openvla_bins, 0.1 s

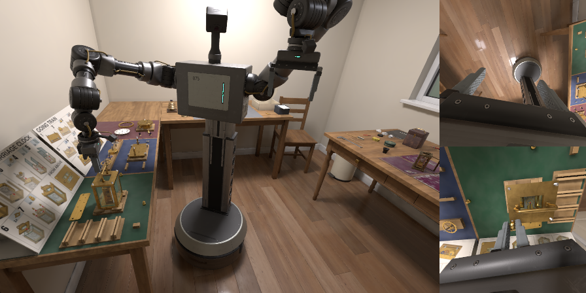R -503 88 844, -3 89 46, 35 44 -83, 13. L 215 -159 625, -5 89 46, -95 -18 25, 110. Base. Camera 647, 5 -89 -46

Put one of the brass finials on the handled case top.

128 128 128 128 128 128 23 128 128 128 128 128 128 255 128 128 128
